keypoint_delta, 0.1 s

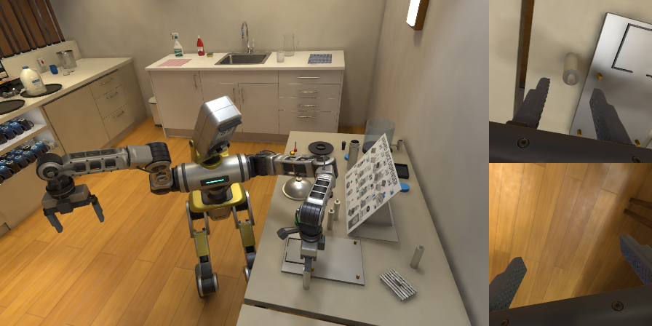R -554 600 638, 0 100 0, 96 0 29, 110. L 145 795 604, 0 100 0, 25 0 97, 48. Base. Camera 941, -4 55 83, 100 8 0

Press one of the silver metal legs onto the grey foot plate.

R500500500 L499513501 B500500500
